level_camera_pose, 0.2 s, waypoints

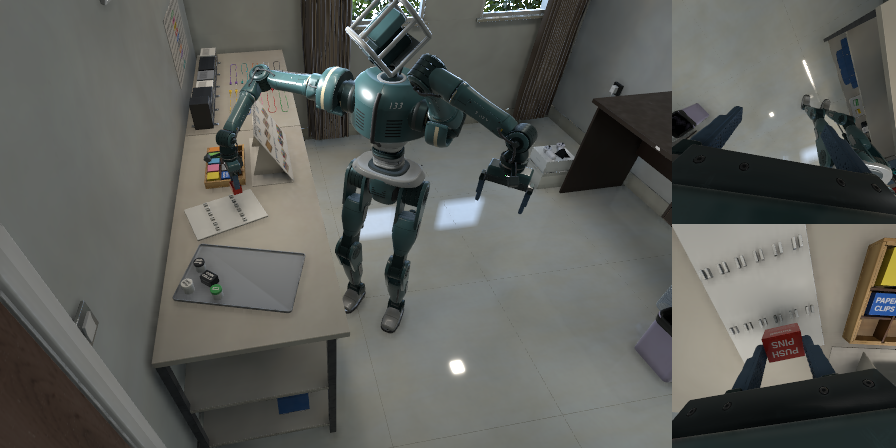R -418 1057 1393, 0 100 1, -45 -1 89, 50. L 465 768 919, 0 100 0, -87 0 49, 110. Base. Camera 1984, 0 68 73, 100 0 0
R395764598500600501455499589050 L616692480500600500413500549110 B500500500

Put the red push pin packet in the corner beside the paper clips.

R392764614500600501465499594040
